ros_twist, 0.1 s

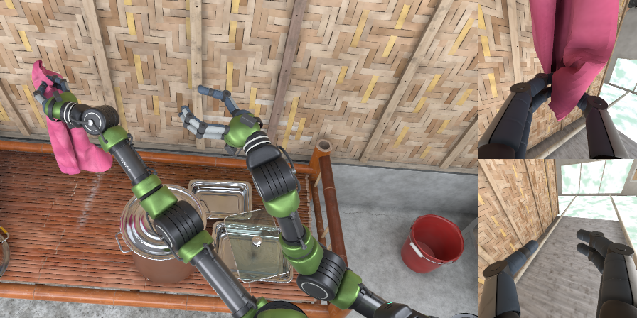R 458 455 1124, 36 90 24, -93 38 0, 60, tips 0 -39 145, 12 38 147, -12 38 146. L 697 901 904, 82 57 -11, -57 82 0, 0, tips 0 8 145, 12 -5 147, -12 -5 147. Camera -176 384 1783, 60 -3 -80, 4 -100 7

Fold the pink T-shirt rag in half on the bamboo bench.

right_twist: {linear: {x: 0.000, y: 0.000, z: 0.000}, angular: {x: 0.00, y: 0.00, z: 0.00}}
right_gripper: {position: 0.060}
right_thumb: {thumb_x: 0.000, thumb_y: 0.000, thumb_z: 0.000}
right_index: {index_x: 0.000, index_y: 0.000, index_z: 0.000}
right_middle: {middle_x: 0.000, middle_y: 0.000, middle_z: 0.000}
left_twist: {linear: {x: 0.000, y: 0.000, z: 0.000}, angular: {x: 0.00, y: 0.00, z: 0.00}}
left_gripper: {position: 0.000}
left_thumb: {thumb_x: 0.000, thumb_y: 0.000, thumb_z: 0.000}
left_index: {index_x: 0.000, index_y: 0.000, index_z: 0.000}
left_middle: {middle_x: 0.000, middle_y: 0.000, middle_z: 0.000}
